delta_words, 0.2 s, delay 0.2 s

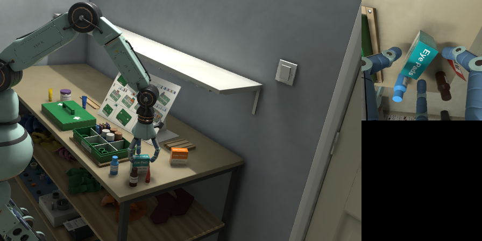R -59 706 1321, -1 100 -1, 33 0 -95, 71, tips 0 -44 147, 38 22 147, -37 21 146. Base. Camera 779, 5 38 93, 99 -14 0

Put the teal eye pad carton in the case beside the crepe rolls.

R down 6 tipaway 0 open 1t500500500i500500500m500500500 B500500500
